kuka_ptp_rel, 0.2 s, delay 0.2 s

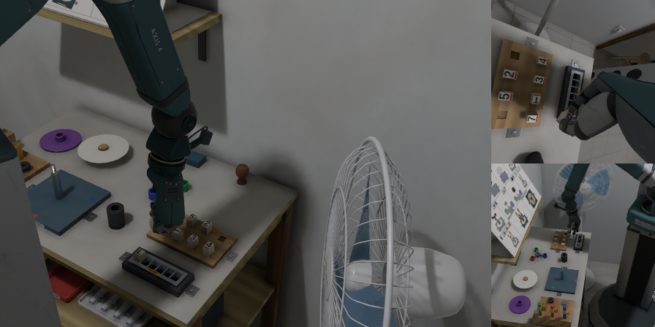R joints 80 51 110 34 111, 158 -395 89, 55 9 -83, -81 29 -51, 8, tips 15 30 124, 15 60 126, 7 45 63. Torso joints 777. Camera -525 -35 785, 62 -52 -59, -62 -79 4

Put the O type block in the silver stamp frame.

PTP_REL {A1 -0.80, A2 2.29, A3 -3.35, A4 8.14, A5 15.87}
GRIP(0.0)
